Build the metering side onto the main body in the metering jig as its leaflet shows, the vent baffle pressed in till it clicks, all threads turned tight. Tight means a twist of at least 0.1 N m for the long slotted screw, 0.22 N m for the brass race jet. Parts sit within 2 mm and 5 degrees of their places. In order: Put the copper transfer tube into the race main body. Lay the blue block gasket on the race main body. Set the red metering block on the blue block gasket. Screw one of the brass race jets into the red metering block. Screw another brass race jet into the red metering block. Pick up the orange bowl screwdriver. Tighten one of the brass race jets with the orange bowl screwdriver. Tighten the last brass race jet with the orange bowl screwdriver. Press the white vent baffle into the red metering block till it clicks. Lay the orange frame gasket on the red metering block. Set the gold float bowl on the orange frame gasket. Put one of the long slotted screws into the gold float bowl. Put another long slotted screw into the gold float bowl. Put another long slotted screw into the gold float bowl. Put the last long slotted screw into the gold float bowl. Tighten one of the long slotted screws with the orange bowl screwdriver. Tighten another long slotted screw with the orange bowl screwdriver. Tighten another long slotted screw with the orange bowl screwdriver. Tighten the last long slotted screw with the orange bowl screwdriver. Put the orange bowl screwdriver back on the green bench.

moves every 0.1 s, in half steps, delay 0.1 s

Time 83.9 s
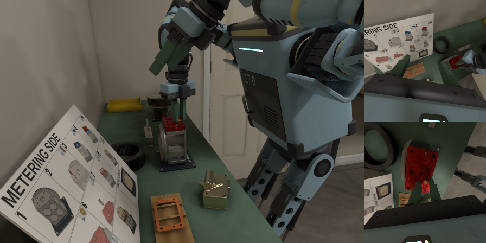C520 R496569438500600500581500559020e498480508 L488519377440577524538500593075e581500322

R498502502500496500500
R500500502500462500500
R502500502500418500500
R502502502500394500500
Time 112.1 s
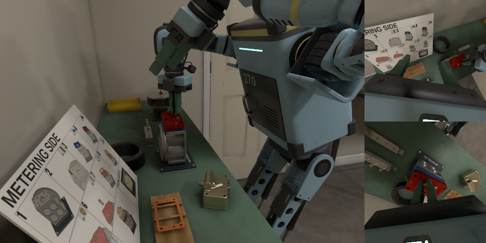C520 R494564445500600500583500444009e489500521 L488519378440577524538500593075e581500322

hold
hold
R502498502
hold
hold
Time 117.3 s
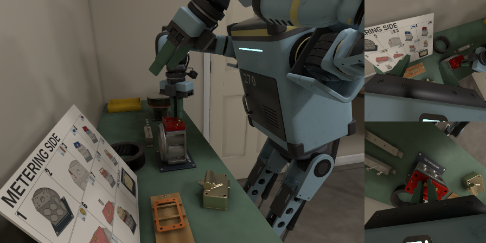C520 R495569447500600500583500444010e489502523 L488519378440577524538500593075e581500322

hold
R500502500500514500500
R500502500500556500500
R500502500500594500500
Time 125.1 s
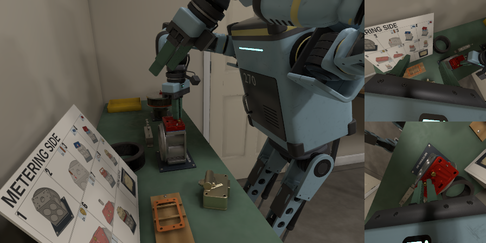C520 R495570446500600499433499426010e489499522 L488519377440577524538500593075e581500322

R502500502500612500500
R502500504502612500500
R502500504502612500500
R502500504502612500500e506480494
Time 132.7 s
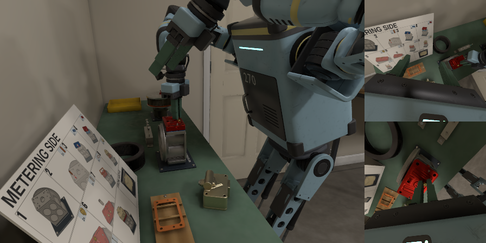C520 R494570447500600501568500573010e495483517 L488519378440577524538500593075e581500322

R504498498498524500500
hold
hold
R502496496500498500510
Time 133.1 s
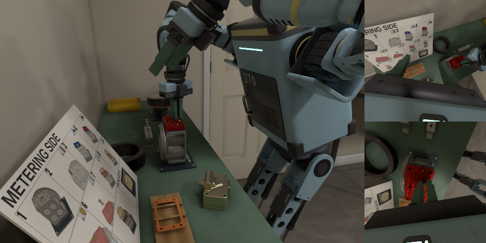C520 R494570447500600500581500558010e496481516 L488519378440577524538500593075e581500322

hold
R502498498
hold
R500498502
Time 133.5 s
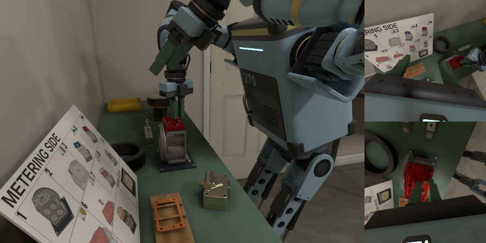C520 R495569446500600500581500559020e496481516 L488519378440577524538500593075e581500322

R500476502
R500454506500500500522
R491454542502504500500
R481466579504508500500
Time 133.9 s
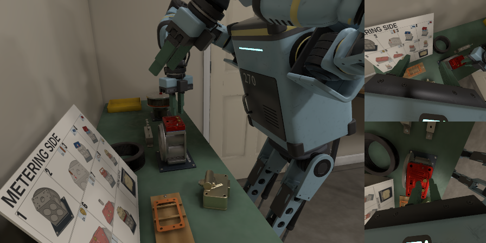C520 R495563448500600500581500559028e497477521 L488519378440577524538500593075e581500322

R474472599506508500500
R474476603506508500500
R478482603506508500500
R478486601506506502500
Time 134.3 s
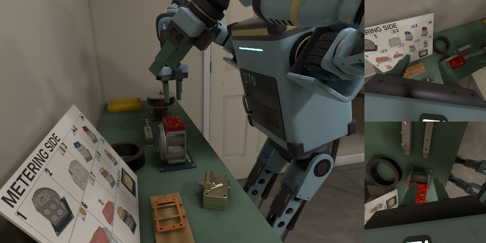C520 R489557469499600504585499553042e500474541 L488519378440577524538500593075e581500322

R476488601506506502500
R476492603504506500500e529500584
R476494603504506500500e527518588
R476496603504506500500e526534592
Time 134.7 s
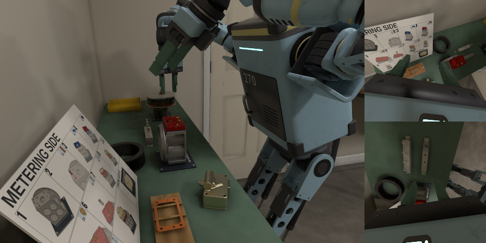C520 R484555491498600507587498549042e506476560 L488518378440577524538500593075e581500322

R476500603504504500500e526550592
R476500603506504502500e533548586
R475502605506506502500e537542574
R476502603504506500500e540548571
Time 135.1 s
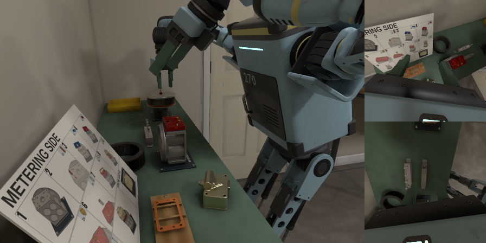C520 R479555513498600510589498546042e513486579 L488519378440577524538500593075e581500322

R476502603504506500500e542546565
R476506603504504502500
R476508601504504502500
R478512601506506500500e539546547
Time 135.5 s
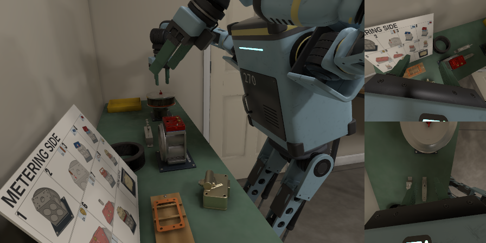C520 R474555536497599512590498543042e523495592 L488518378440577524538500593075e581500322

R476510603506506502500
R476514603504504502500
R476514601504504502500
R478516601504506502500
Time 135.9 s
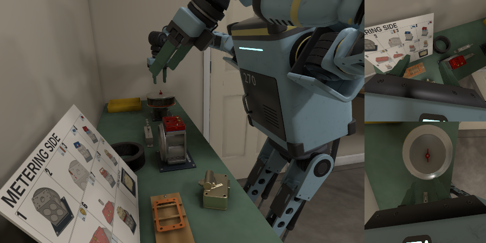C520 R468558558496599514592498539042e532504599 L488519378440577524538500593075e581500322

R476518601504506502500
R476522601504504502500
R478524599504504502500
R478528597506506502500
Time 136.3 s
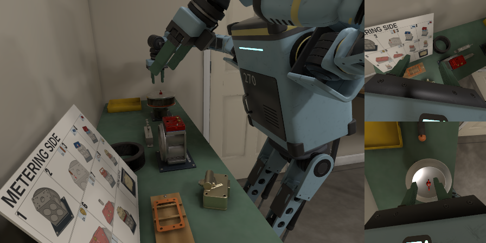C520 R463562580496599517593498536042e537509603 L488519378440577524538500593075e581500322

R476530597506506502500
R476532597504506502500
R478538595504506504500
R478544591506506504500
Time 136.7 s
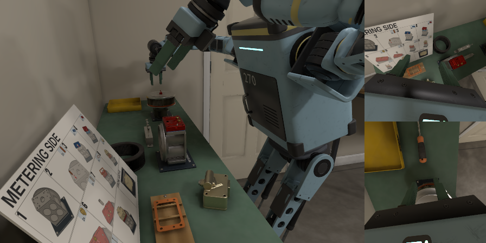C520 R458569601496598519595498531042e537511603 L488519378440577524538500593075e581500322

R479550587506506504500
R479554581506506504500
R482554571506506504500
R484546557504504504500
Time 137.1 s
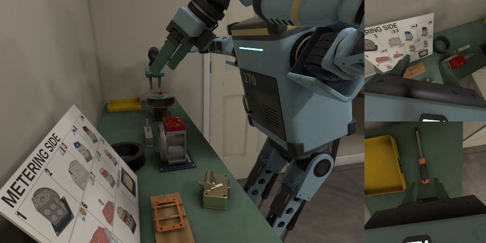C520 R454580620495597523596499527042e532513601 L488519378440577524538500593075e581500322

R490534539504504502500
R493520524
R495508510
R498502502
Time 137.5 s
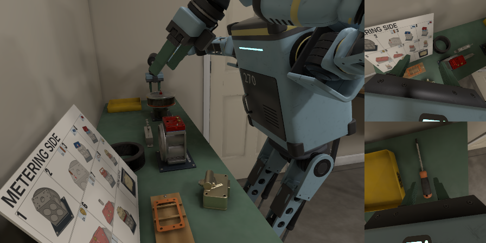C520 R452587628494597525597499524042e529514599 L488519378440577524538500593075e581500322

hold
hold
hold
R496514502
R494528504
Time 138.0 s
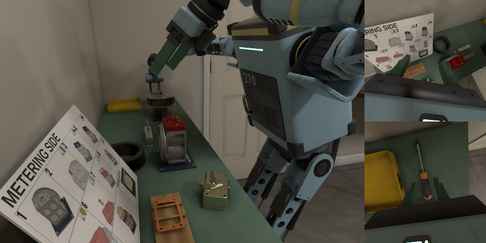C520 R452588628494597525597500525042e528515598 L488519378440577524538500593075e581500322

R492542507500502502500
R489548509
R492548507
R494542506
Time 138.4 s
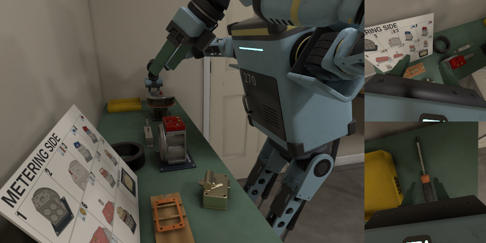C520 R450598629494597525597500524042e523518595 L488519378440577524538500593075e581500322

R496534504
R498528502
R500522502
R500518500
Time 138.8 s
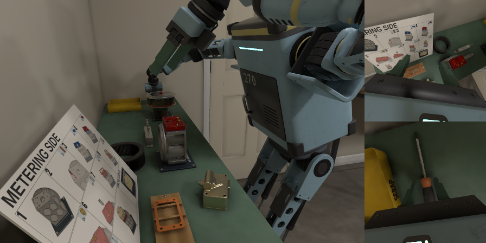C520 R450605630494597525597500523042e521522593 L488519378440577524538500593075e581500322

R498512500
R500508500
hold
hold
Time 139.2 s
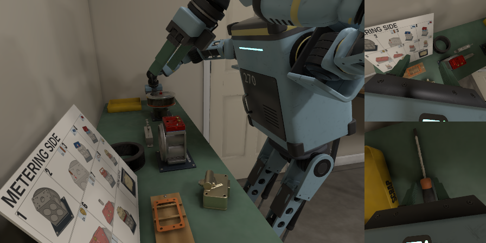C520 R449607629494597525597500524042e520523592 L488519378440577524538500593075e581500322

hold
R500500500500500500469
hold
hold
hold
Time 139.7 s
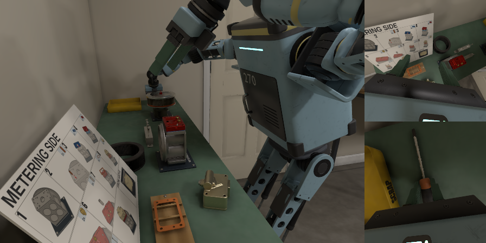C520 R450607630494597525597501524026e520523592 L488519378440577524538500593075e581500322

R500494500
R500484500
R500472500
R500464500
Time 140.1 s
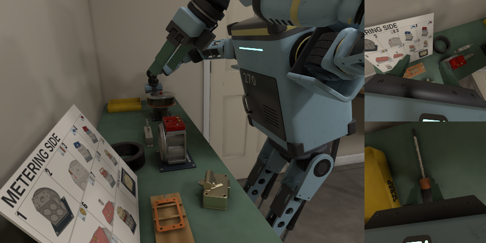C520 R449604630493597525597500524026e521521593 L488519378440577524538500593075e581500322

R501446486
R506426466496500500500
R509412450494500498500
R511410447494502498500
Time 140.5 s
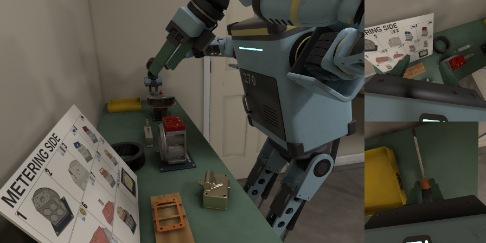C520 R450588624493597523597501524026e528515598 L488519378440577524538500593075e581500322

R509408444494502498500e527474516
R509410444494500498500e521476511
R510412440494500498500e516478507
R512416435492502498500
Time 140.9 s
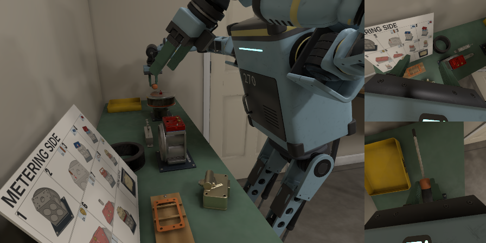C520 R453568612494598520597501523026e533510601 L488518378440577524538500593075e581500322

R515424427492502498500
R515430419494500498500
R513432413494500498500
R514436411494500498500
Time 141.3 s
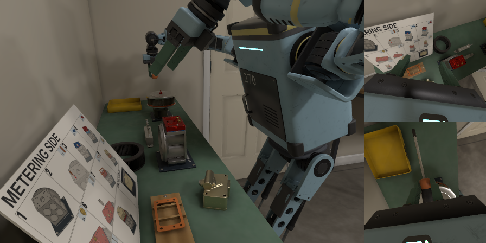C520 R456552595495599516597502522026e535507601 L488519378440577524538500593075e581500322

R516440409494500496500
R518442409492500498500
R516446405492500498500e481470487
R516452403494500498500e479470481
